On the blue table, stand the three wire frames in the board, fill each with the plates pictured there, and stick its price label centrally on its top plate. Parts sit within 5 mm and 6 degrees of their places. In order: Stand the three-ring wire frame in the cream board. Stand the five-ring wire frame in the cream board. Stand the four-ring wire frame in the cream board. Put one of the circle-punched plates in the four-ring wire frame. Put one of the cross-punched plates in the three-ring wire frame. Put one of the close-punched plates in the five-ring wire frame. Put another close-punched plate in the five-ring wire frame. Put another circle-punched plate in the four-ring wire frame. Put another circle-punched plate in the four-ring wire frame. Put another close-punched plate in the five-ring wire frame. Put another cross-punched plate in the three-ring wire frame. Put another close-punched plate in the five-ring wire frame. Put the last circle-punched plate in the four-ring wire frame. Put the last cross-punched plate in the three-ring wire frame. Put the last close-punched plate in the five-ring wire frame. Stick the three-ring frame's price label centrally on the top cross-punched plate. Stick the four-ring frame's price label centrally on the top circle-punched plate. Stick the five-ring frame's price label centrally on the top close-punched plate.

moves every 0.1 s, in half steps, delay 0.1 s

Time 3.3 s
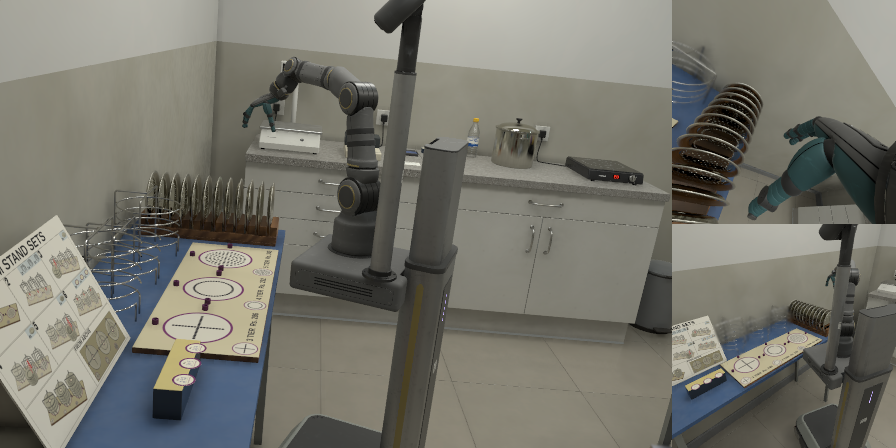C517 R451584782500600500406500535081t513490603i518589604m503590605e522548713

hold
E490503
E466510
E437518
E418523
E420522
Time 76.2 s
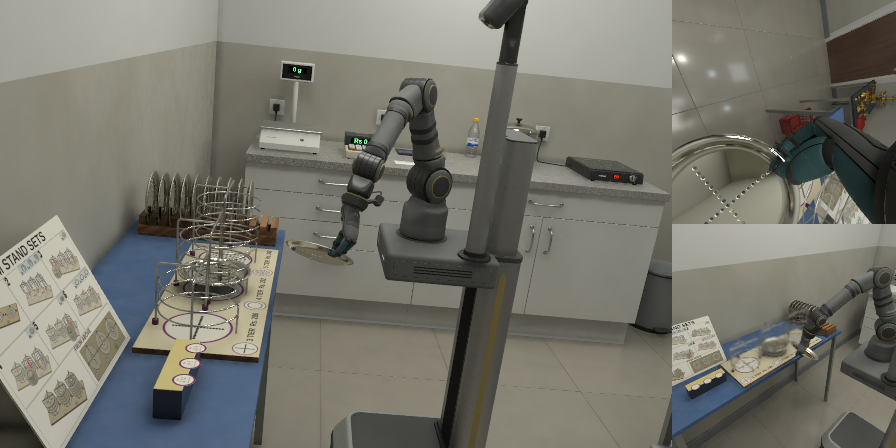C517 R516632630452583527521541411000t513533604i517545605m504544605e559541701

R606552402537410508500
R599556410538412512500
R592556423538416516500
R583556432536420520500
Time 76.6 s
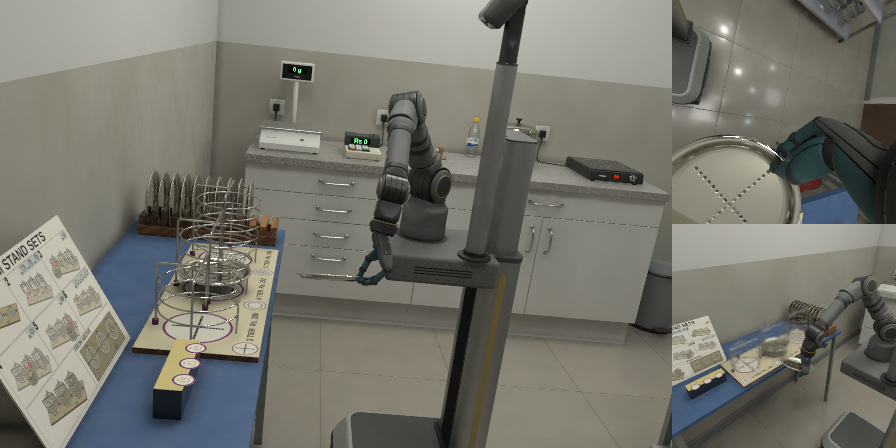C517 R532640613438577517557558442000t513533604i517545605m504544605e553550686

R572552446535428524500
R561548455533434524500
R547540467529446523500
R534530476522458518500
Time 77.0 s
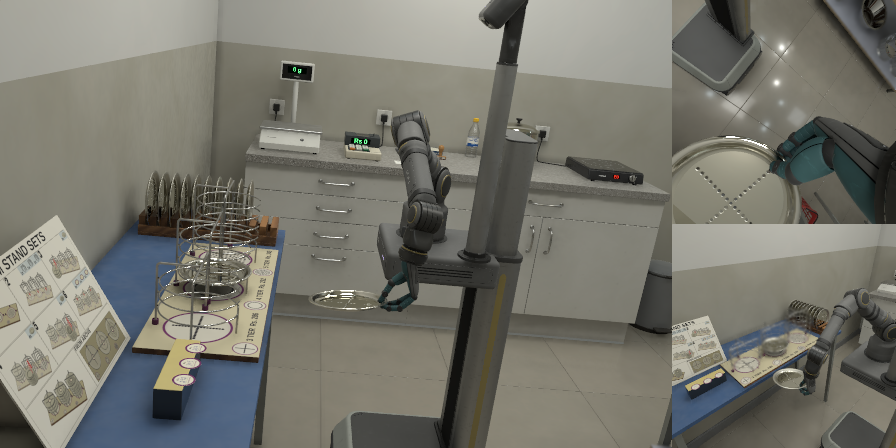C517 R544649602426567503565574483000t513533604i517545605m504544605e555561672

R521520486515472512500
hold
hold
hold
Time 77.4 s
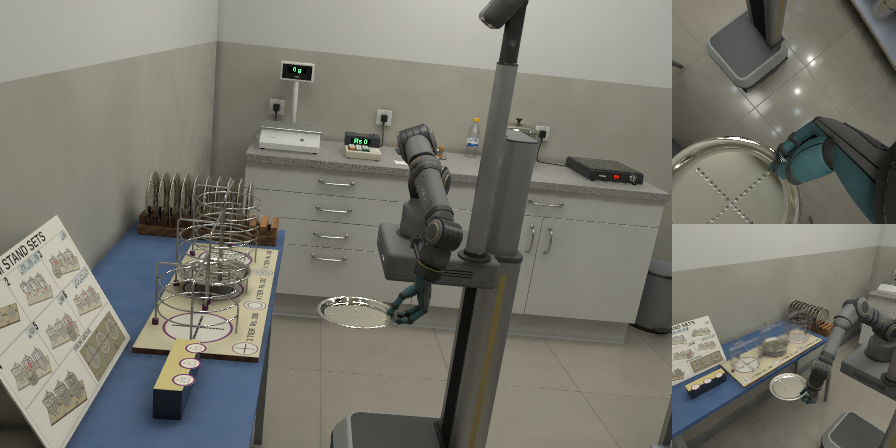C517 R549653598421561495561579504000t513533604i517545605m504544605e559567666

hold
hold
hold
hold
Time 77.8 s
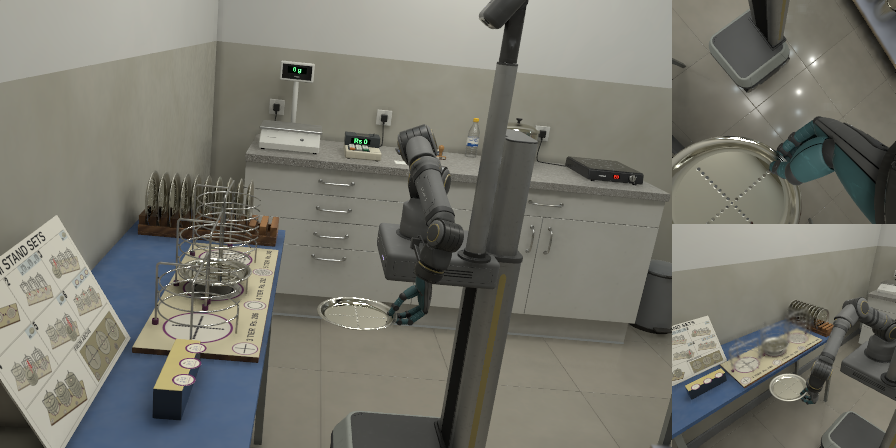C517 R549653598421560494560580504000t513533604i517545605m504544605e559567666

R498496502
hold
hold
hold
B501500500
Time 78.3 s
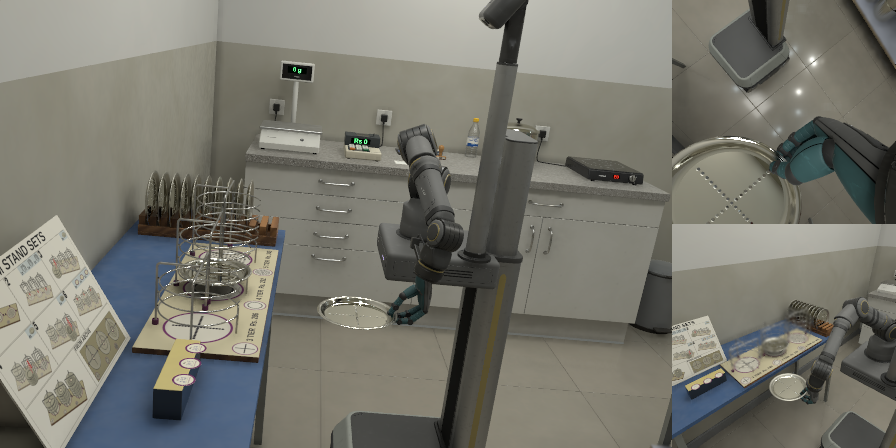C517 R549653598421560494560580504000t513533604i517545605m504544605e559567666

B509500500
B523500500
R494500503 B540499500
B552499500
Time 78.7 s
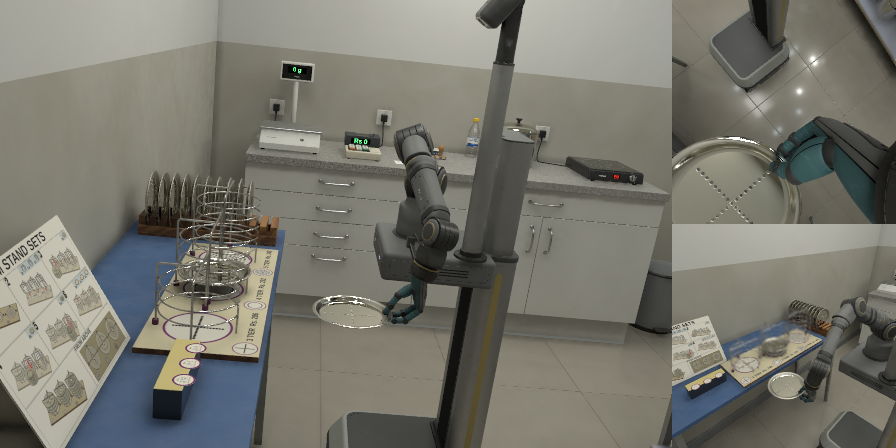C517 R544652598420560494560580504000t513533604i517545605m504544605e555567666

B558499500
B556500500
B548499500
B535500500
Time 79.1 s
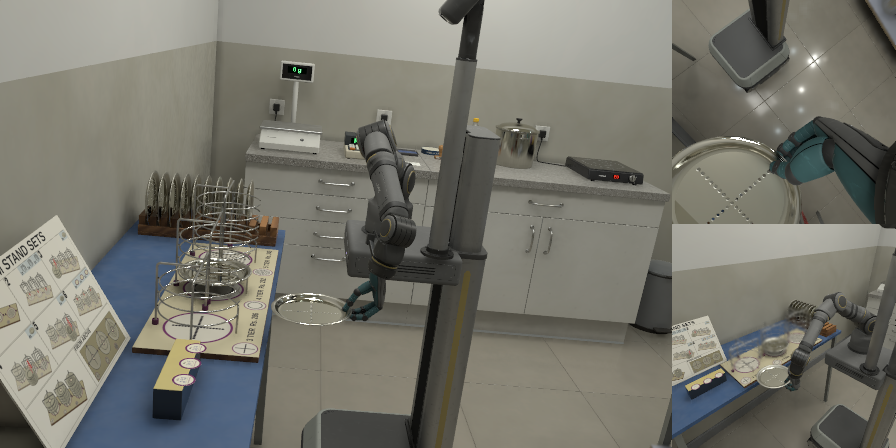C517 R521653598421561494560580504000t513533604i517545605m504544605e534567666

R504496502500500502500 B519500500
R504496502
Ri499490495m500497498
hold
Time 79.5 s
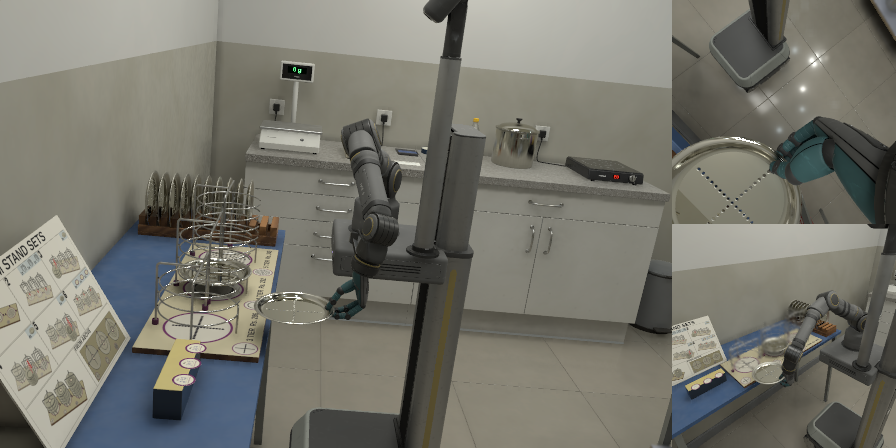C517 R514653598420560495560580504000t513532604i517544605m504544605e524567666

hold
hold
hold
R484500500501500506500
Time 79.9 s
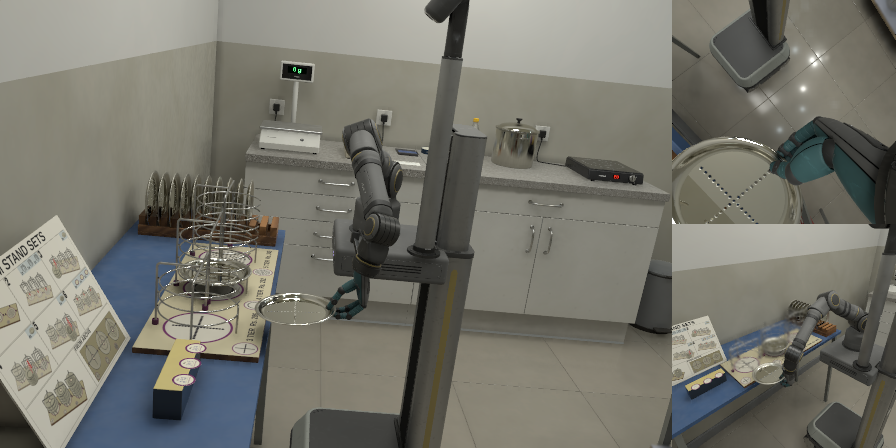C517 R514653598420560495560580504000t513532604i516544604m504544604e525567666

R468504498503498512500
R445504498503498512500
R429502498
R403500499
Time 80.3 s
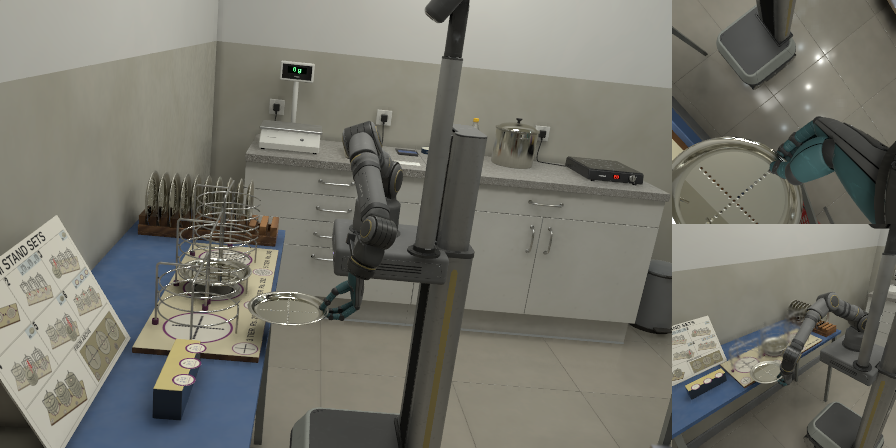C517 R509653598418556495556583506000t513532604i516544604m504544604e525569665

R377498500498500502500
R359498500
R351498501
R357498502
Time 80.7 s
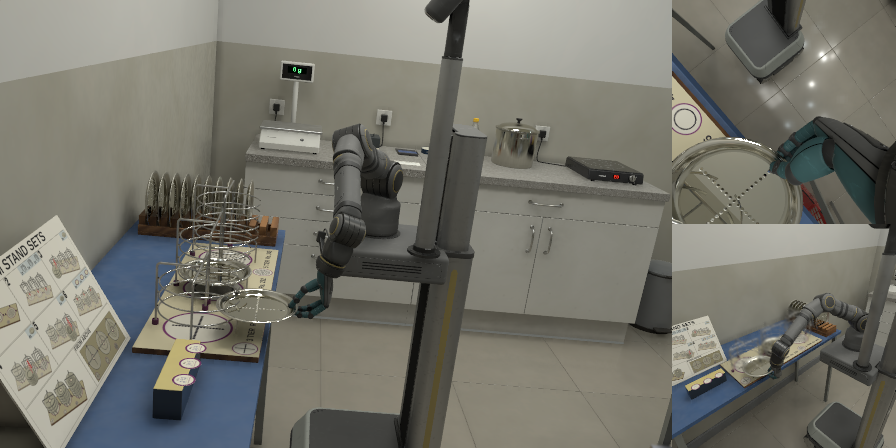C517 R490653597417556495555583506000t513532604i516544604m504544604e519571666

R369500503
R392500502
R414500502
R436506501
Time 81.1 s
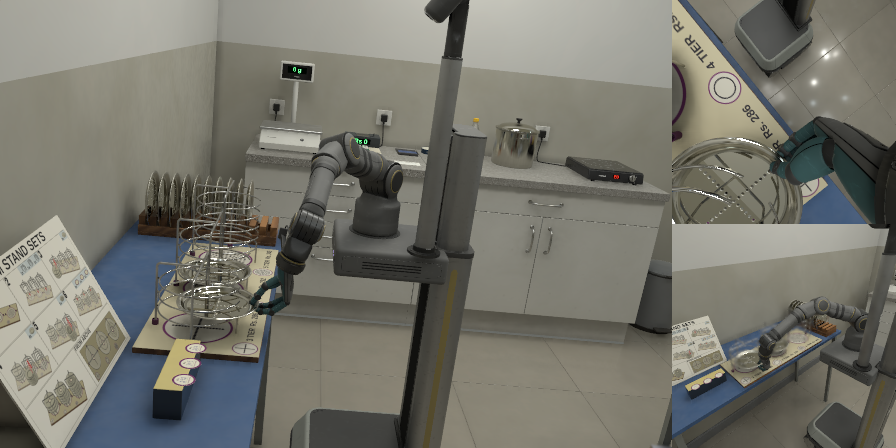C517 R470653597417556495555583506000t513532604i516544604m504544604e512577667

R456512501
R472518501
R484518500500500500500t500513495i500492497m500498500
R492514501t500504499i500497499m500499500
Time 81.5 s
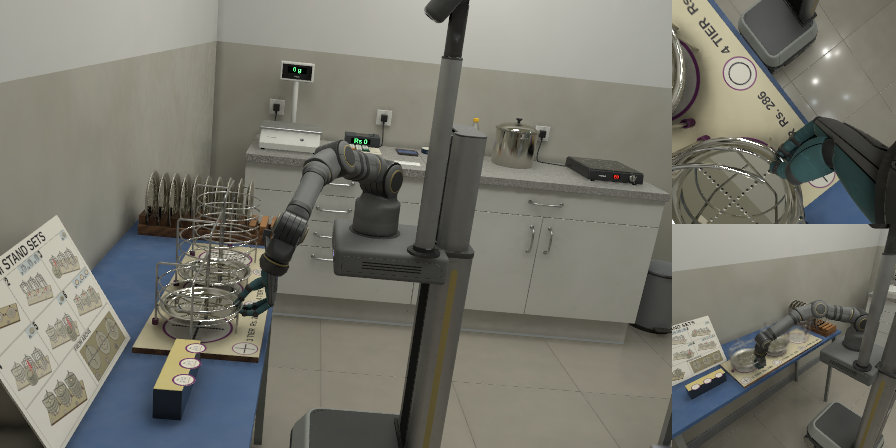C517 R462656597417555495555583506000t513532604i516544604m504545604e509582666

R496508500t500499500i500501500m500501500
Rt500499500i500501500
Rt500499500i500502500m500502500
Rt500498500i500502500m500503500
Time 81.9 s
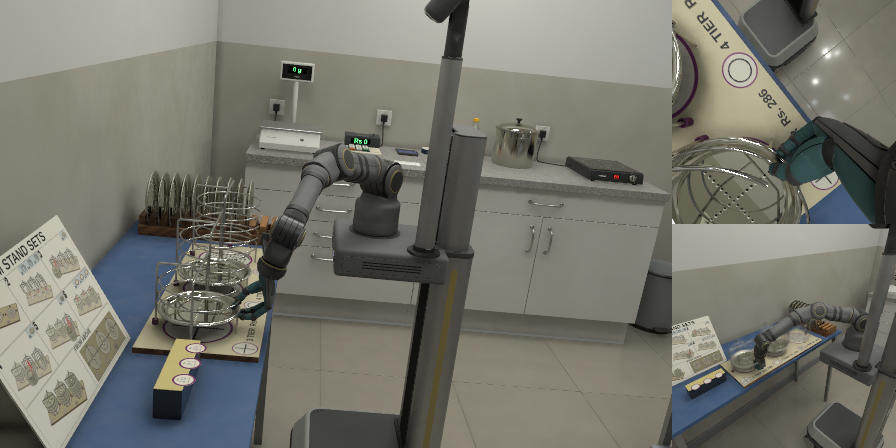C517 R462657597417556495555583506003t513530604i516546605m504546605e509584666

Rt500496500i500504500m500504500
Rt500497500
Ri500503500m500504500
Rt500499500i501503500
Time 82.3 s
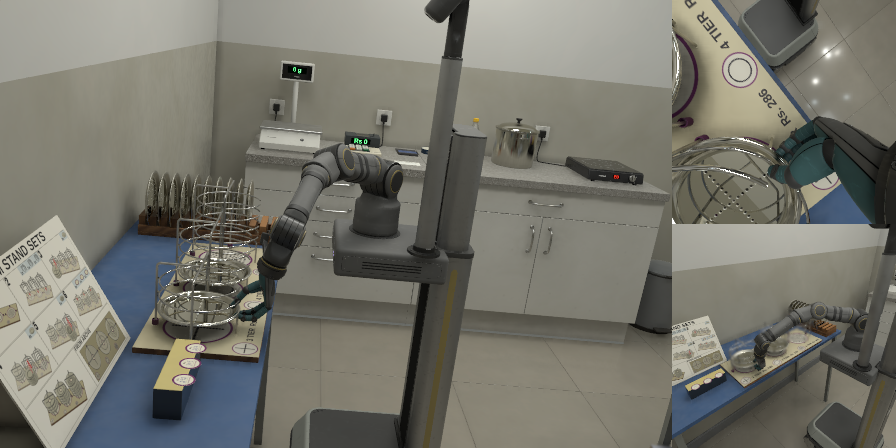C517 R462657597417556495555583506010t512527604i516550605m504550605e509584666

R508494503t500499500
R521488504
R543478503t500499500
R565470503
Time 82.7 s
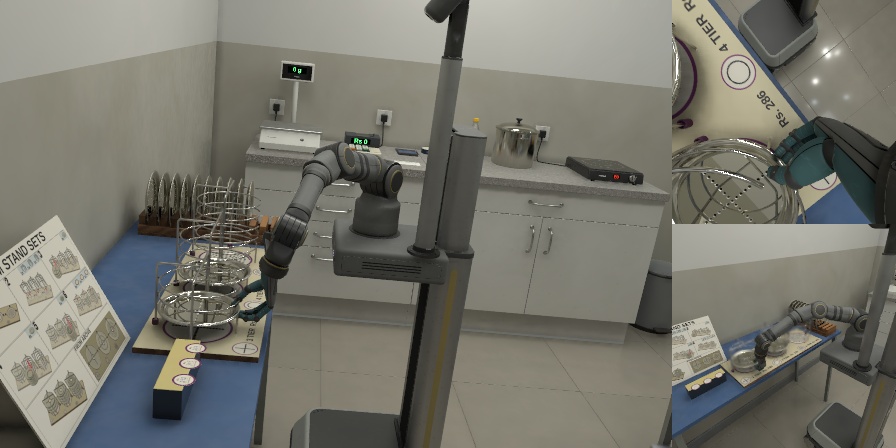C517 R463656597417555495555583506013t512526604i517552605m504552605e509583666

R569458506494506501500m500501500
R560448513488512499500
R537440526480524498500
R516432534474532499500
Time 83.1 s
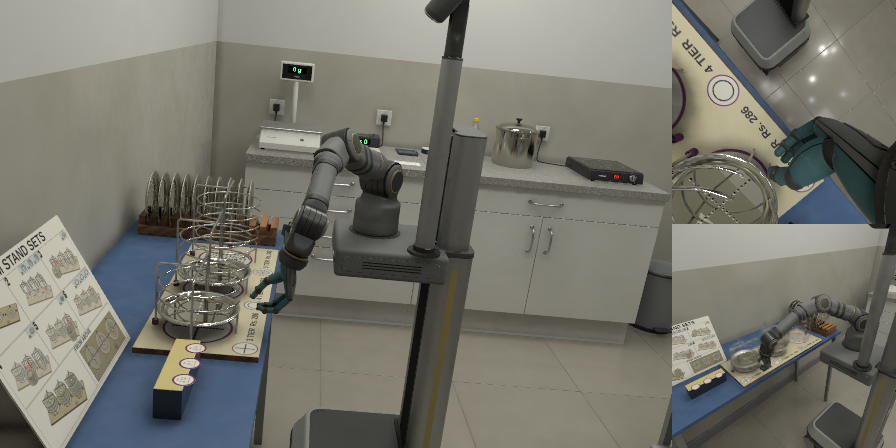C517 R474650598417555496555584501014t513526604i517553605m504553605e512574668

R497426543468540498500
R483422548464546498500
R468420556458552499500
R457418563454558499500
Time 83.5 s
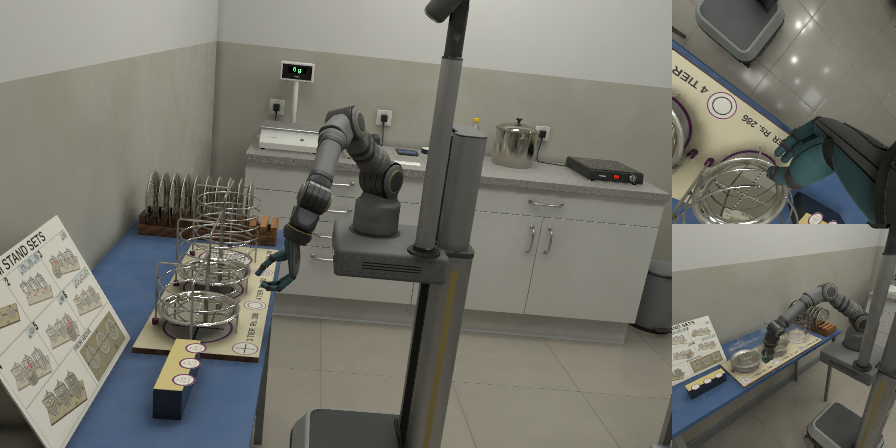C517 R474638605417556504553581474014t513526604i517553605m504553605e514561676

R446418571450562500500
R436420576447564498500
R427424585443568498500
R420428592441570497500
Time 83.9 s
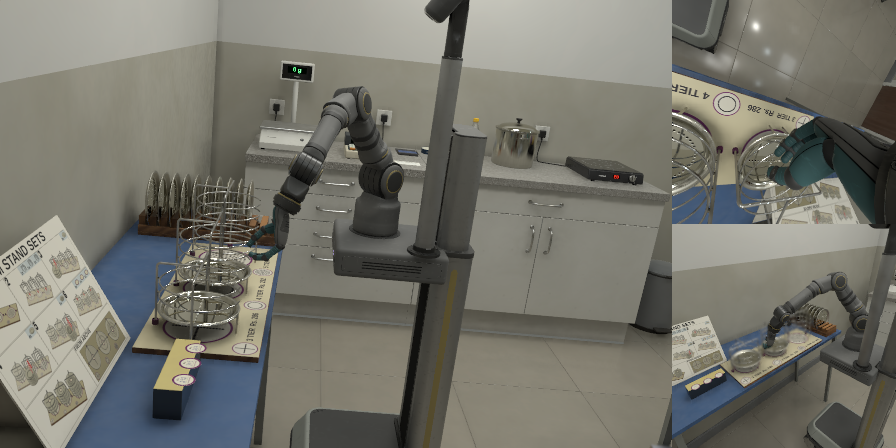C517 R465626616421559515538568437014t513526604i517553605m504553605e517550689

R415436602437572497500
R412444613435574495500
R409452625433574495500
R408458633433576495500
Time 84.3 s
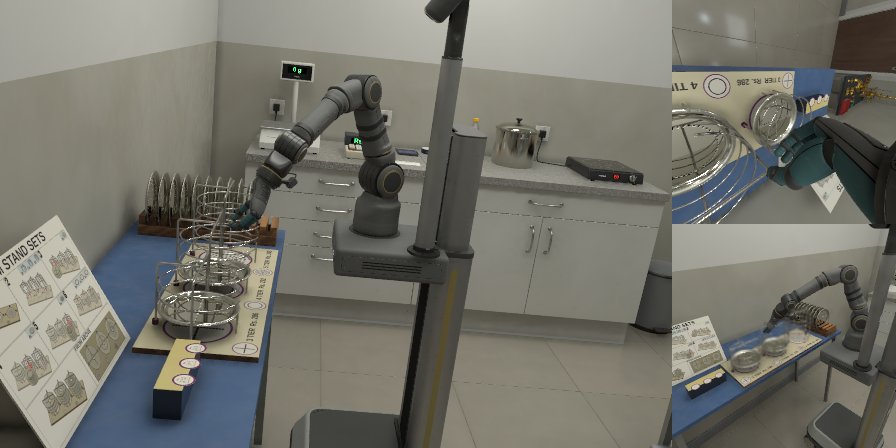C517 R452616632430567523507540408014t513526604i517553605m504553605e523542701

R409464641431576498500
R412470647430576500500
R419472654428576502500
R423474660428574504500
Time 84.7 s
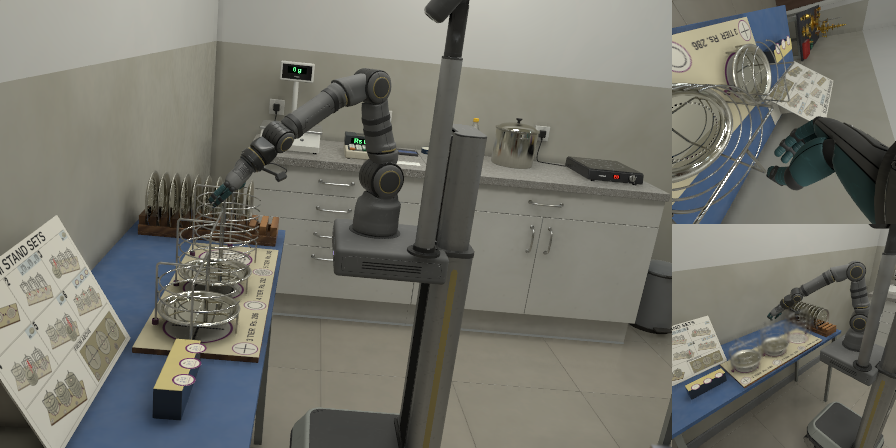C517 R438611654441578522467503406014t513526604i517553605m504553605e529538709

R432476661428572508500
R438478662429570512500
R446480661431566516500
R454480660434564518500
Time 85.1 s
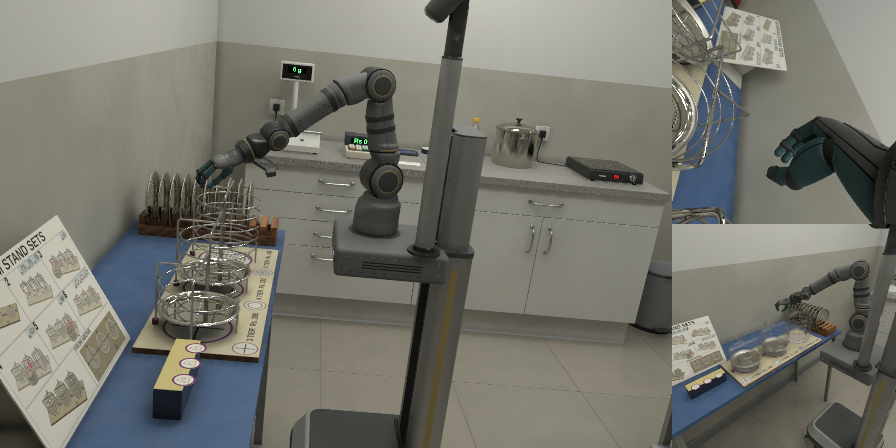C517 R428607679445583512435467432014t513526604i517553605m504553605e533537714

R465484653440558519500
R474486642444554520500
R480488627452546522500
R486490612458540521500
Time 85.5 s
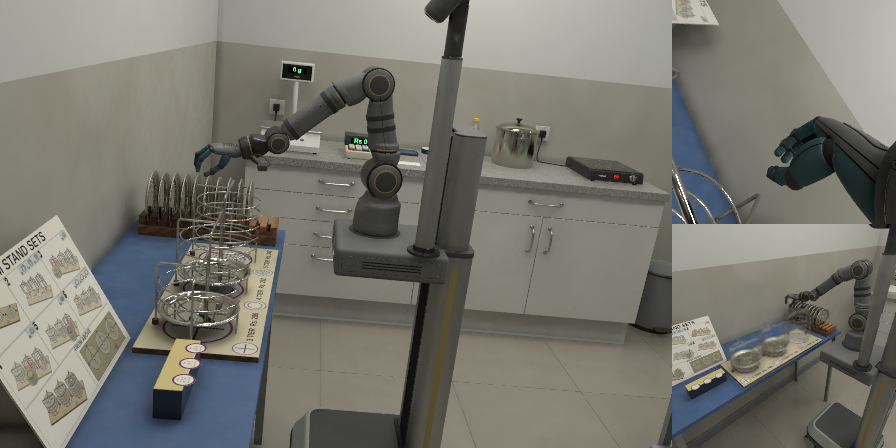C517 R422604703439579503424442471014t513526604i517553605m504553605e534537717

R492492589466532520500
R495496567476524515500
R499498540485514510500
R498500522
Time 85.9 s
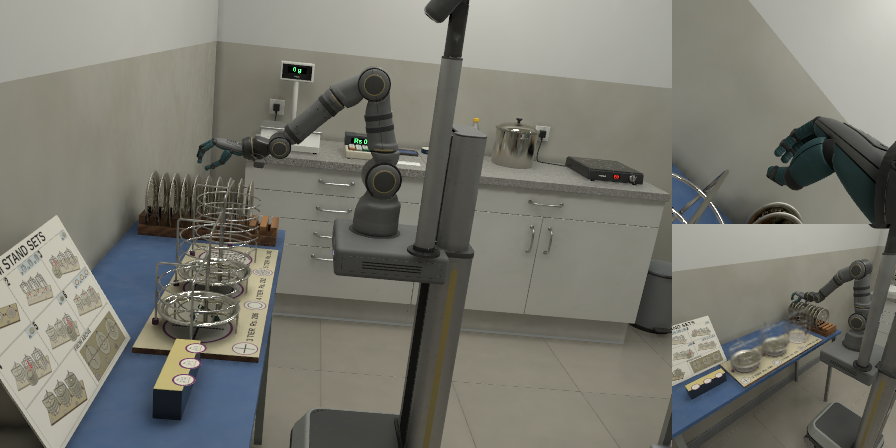C517 R420603716432573499427432496014t513526604i517553605m504553605e532537718

hold
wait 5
R498500498
hold
hold
